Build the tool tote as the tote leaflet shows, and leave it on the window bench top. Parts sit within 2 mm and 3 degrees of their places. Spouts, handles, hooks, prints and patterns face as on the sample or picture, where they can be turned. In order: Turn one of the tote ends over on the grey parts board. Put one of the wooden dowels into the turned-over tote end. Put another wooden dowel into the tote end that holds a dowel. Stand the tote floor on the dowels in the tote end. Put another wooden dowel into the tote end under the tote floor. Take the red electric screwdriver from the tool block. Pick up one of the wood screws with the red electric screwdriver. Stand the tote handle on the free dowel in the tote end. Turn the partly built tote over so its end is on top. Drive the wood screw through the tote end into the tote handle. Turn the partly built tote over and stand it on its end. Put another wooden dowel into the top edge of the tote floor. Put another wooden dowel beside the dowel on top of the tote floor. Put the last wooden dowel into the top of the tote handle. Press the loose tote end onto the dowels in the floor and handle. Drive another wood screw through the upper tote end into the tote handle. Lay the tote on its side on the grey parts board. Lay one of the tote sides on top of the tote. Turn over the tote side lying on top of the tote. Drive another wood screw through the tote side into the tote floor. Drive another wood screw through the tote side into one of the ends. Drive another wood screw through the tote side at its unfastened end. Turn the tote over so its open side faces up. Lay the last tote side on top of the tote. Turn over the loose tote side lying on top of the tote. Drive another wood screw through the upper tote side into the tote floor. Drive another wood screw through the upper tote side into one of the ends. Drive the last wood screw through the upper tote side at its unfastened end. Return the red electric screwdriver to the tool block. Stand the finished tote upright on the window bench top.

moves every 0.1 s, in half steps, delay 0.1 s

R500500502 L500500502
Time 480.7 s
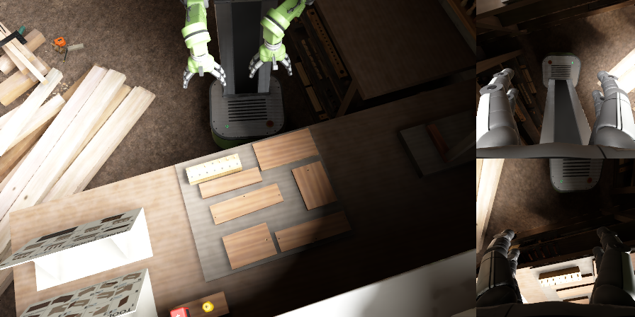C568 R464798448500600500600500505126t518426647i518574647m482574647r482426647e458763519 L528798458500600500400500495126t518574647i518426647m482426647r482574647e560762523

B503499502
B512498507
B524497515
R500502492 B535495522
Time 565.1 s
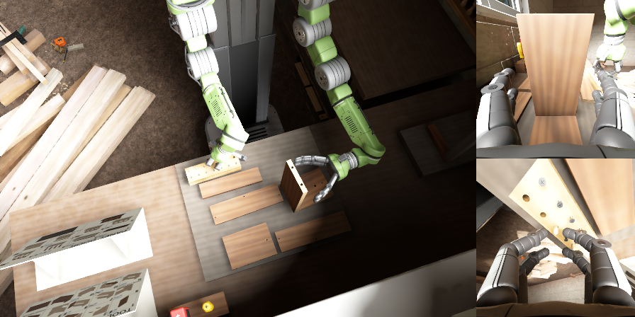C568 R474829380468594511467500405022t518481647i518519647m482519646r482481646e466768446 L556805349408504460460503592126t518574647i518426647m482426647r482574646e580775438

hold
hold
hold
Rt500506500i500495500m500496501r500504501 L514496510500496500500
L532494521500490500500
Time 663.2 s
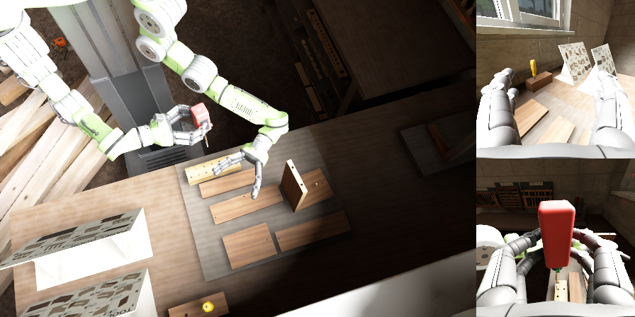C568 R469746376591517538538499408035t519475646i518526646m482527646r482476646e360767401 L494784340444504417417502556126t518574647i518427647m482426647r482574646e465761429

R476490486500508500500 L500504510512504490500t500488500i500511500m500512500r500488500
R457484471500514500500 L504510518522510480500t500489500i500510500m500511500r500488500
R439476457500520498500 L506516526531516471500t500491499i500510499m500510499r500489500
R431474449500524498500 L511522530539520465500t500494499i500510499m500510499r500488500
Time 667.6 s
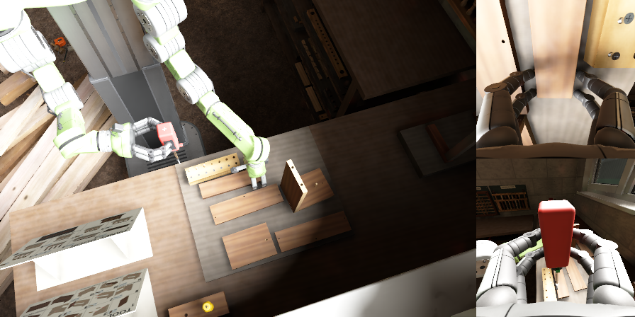C568 R447738358598517511512500401035t519475646i518526646m482527646r482476646e351766408 L511840367500600500471500596064t518540647i518460647m482460647r482540647e459770423

Lt500495500i500505500m500505500r500495500
Lt500495500i500505500m500505500r500495500
Lt500493499i500510499m500510499r500490499
Lt500477493i500533490m500533490r500467490
Lt500462485i500552476m500552476r500449476
Rt500540478i501447468m501448468 Lt500458481i500557469m500556469r500444469
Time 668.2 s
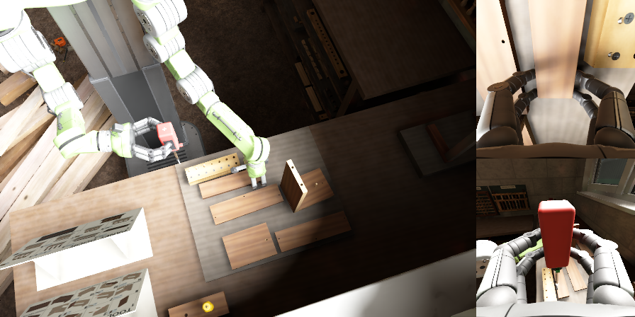C568 R447738358598517511512500401035t519475646i518526646m482527646r482476646e351766408 L511840367500600500471500596054t518534646i518465646m482465646r482535647e459770423

L502496502500498500500t500459482m500556470r500445470
L508494506
L520492514500494500500r500446471
L534490525500488500500
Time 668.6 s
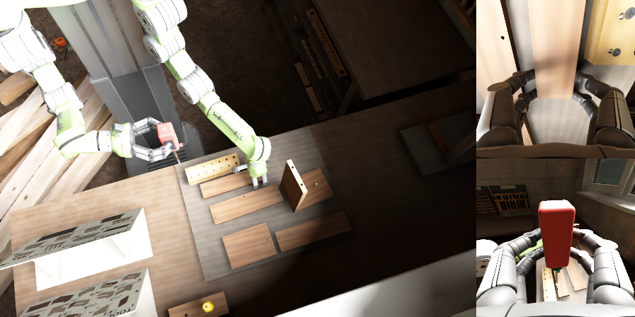C568 R447738358598517511512500401035t519475646i518526646m482527646r482476646e351766408 L513840367500600500470500595053t518533646i518465646m482465646r482534646e460770423

L547490533500484500500
L555492541500482500500
L557496545500482498500
L555498547500482498500
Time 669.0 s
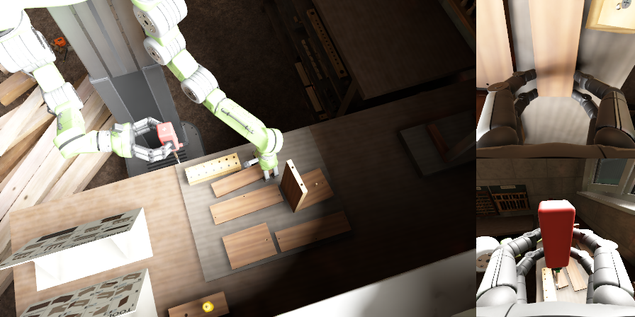C568 R447738358598517511512500401035t519475646i518526646m482527646r482476646e351766408 L522839373499600500460500592053t518533646i518465646m482465646r482534646e464769423

L549500543500486498500
L541504535500490500500
L530506525500494500500
R498498502 L516508516
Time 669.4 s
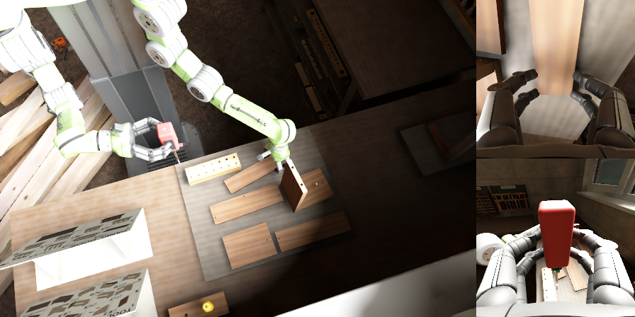C568 R446738358598517511512500401035t519475646i518526646m482527646r482476646e351766408 L534839382500600499450500587053t518533646i518465646m482465646r482533646e469768424

L506508508
hold
hold
Lt500469489i500546481m500546481r500456482
